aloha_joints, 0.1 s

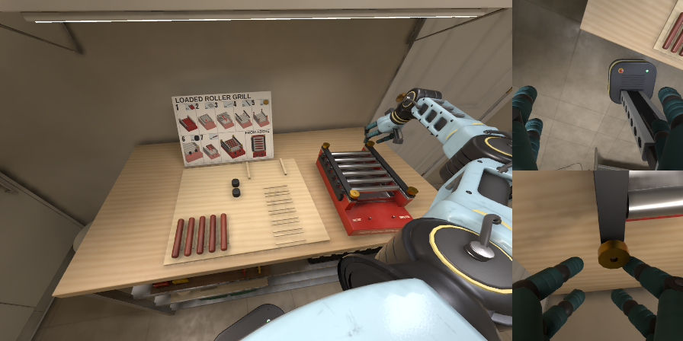R joints 84 86 -86 48 -84 63 80, 422 -766 138, 38 -22 -90, 50 87 0, 36, tips 19 -21 131, 19 31 132, -19 22 131, -19 -21 131. L joints 6 127 22 105 134 -103 116, 350 340 387, 0 0 -100, 0 -100 0, 112, tips 19 66 131, 19 -66 131, -19 -66 131, -19 66 131. Torso joints 718. Base. Head -28 46. Camera 123 -37 560, 61 -33 -72, -48 -88 0
[0.109, 2.209, 0.385, 1.840, 2.341, -1.801, 2.028, 1.00, 0.019, 0.066, 0.131, 0.019, -0.066, 0.131, -0.019, -0.066, 0.131, -0.019, 0.066, 0.131, 1.474, 1.506, -1.506, 0.830, -1.471, 1.092, 1.397, 0.32, 0.019, -0.021, 0.131, 0.019, 0.031, 0.132, -0.019, 0.022, 0.131, -0.019, -0.021, 0.131, 0.718, 0.000, 0.000, 0.000, -0.495, 0.799]

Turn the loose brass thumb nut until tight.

[0.118, 2.203, 0.381, 1.844, 2.339, -1.805, 2.029, 1.00, 0.019, 0.066, 0.131, 0.019, -0.066, 0.131, -0.019, -0.066, 0.131, -0.019, 0.066, 0.131, 1.469, 1.548, -1.502, 1.018, -1.556, 1.078, 1.567, 0.20, 0.019, -0.021, 0.131, 0.019, 0.018, 0.130, -0.019, 0.021, 0.131, -0.019, -0.022, 0.131, 0.718, 0.000, 0.000, -0.001, -0.494, 0.799]
